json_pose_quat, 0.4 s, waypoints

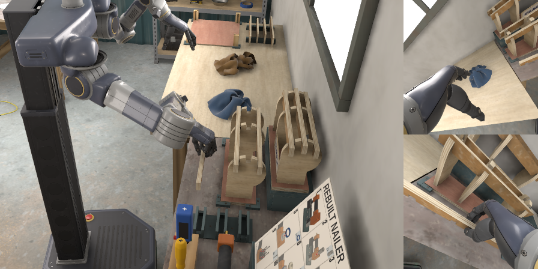R 444 -99 861, 0 0 -100, 98 -20 0, 10, tips 15 34 124, 24 58 126, 6 59 125, -10 42 56, -22 42 51. L 372 287 1104, 0 0 -100, -100 0 0, 96, tips 15 12 123, 21 -106 124, 4 -106 125, -13 -107 122, -28 -104 102. Base. Camera 290 -1307 1816, 10 81 -58, 99 -10 3
{"right": {"position": [0.444, -0.099, 0.861], "rotation": [0.001, 0.773, 0.634, 0.000], "gripper": 0.010, "thumb": [0.015, 0.034, 0.124], "index": [0.024, 0.058, 0.126], "middle": [0.006, 0.059, 0.125], "ring": [-0.010, 0.042, 0.056], "little": [-0.022, 0.042, 0.051]}, "left": {"position": [0.372, 0.287, 1.104], "rotation": [0.002, 0.707, -0.707, 0.000], "gripper": 0.096, "thumb": [0.015, 0.012, 0.123], "index": [0.021, -0.106, 0.124], "middle": [0.004, -0.106, 0.125], "ring": [-0.013, -0.107, 0.122], "little": [-0.028, -0.104, 0.102]}, "base": [0.000, 0.000, 0.000]}

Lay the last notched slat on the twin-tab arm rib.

{"right": {"position": [0.482, -0.104, 0.954], "rotation": [-0.002, 0.774, 0.634, 0.003], "gripper": 0.000, "thumb": [0.017, 0.050, 0.119], "index": [0.022, 0.049, 0.123], "middle": [0.005, 0.052, 0.122]}, "left": {"rotation": [0.001, 0.707, -0.707, 0.000]}, "base": [0.000, 0.000, 0.001]}
